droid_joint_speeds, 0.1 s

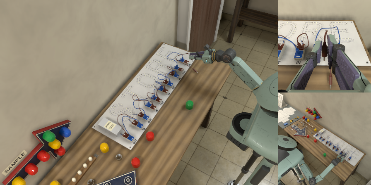R joints 107 71 -64 105 -93 55 -10, 686 -427 952, 90 0 -43, 0 -100 0, 11. Torso joints 569. Base. Camera 250 716 2102, 39 -49 -78, -84 -54 -8

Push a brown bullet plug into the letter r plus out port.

[-0.33, -0.13, -0.25, -0.16, -0.40, -0.29, 0.14, 0.92, 0.000, 0.000, 0.000, 0.00]
